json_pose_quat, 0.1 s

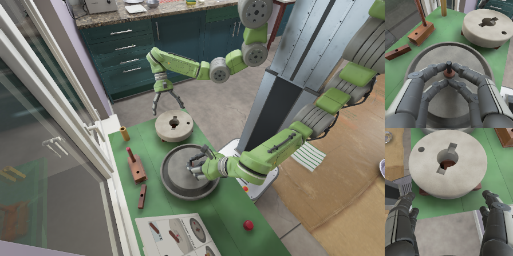R 411 -345 53, 20 54 -82, 94 -35 0, 126, tips 18 -74 147, 18 74 147, -18 74 147, -18 -74 147. L 530 -8 80, 20 -69 -69, -97 -26 -2, 8, tips 19 12 146, 18 -12 147, -18 -7 145, -18 8 146. Base. Camera 749 223 672, -43 -48 -76, -76 65 1
{"right": {"position": [0.411, -0.345, 0.053], "rotation": [0.172, -0.784, -0.543, -0.247], "gripper": 0.126, "thumb": [0.018, -0.074, 0.147], "index": [0.018, 0.074, 0.147], "middle": [-0.018, 0.074, 0.147], "ring": [-0.018, -0.074, 0.147]}, "left": {"position": [0.530, -0.008, 0.080], "rotation": [0.231, 0.728, -0.563, 0.316], "gripper": 0.008, "thumb": [0.019, 0.012, 0.146], "index": [0.018, -0.012, 0.147], "middle": [-0.018, -0.007, 0.145], "ring": [-0.018, 0.008, 0.146]}, "base": [0.000, 0.000, 0.000]}

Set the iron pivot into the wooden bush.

{"left": {"position": [0.528, -0.005, 0.089], "gripper": 0.028, "thumb": [0.018, 0.024, 0.146], "index": [0.018, -0.024, 0.146], "middle": [-0.018, -0.021, 0.146], "ring": [-0.018, 0.021, 0.146]}}
